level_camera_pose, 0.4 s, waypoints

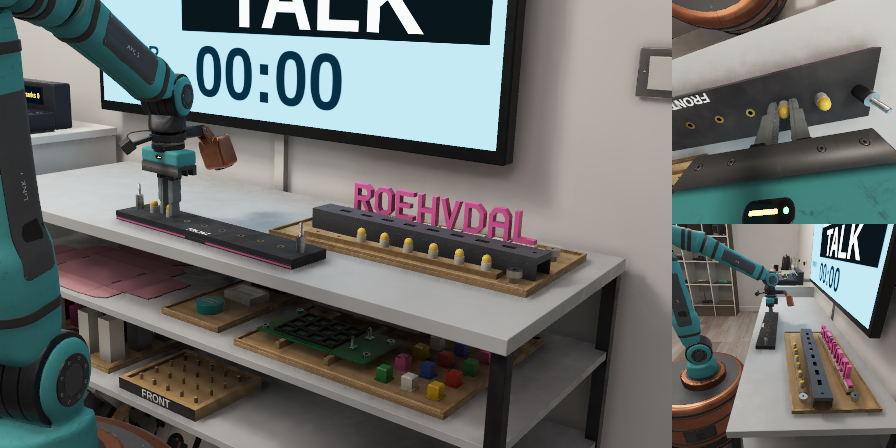R -319 380 1535, 0 100 0, -77 0 64, 15. Base. Camera 416, 1 25 97, 100 -3 0
R420595634500600500423500564015 B500500500

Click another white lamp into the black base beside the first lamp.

R420594634500600500423500564029
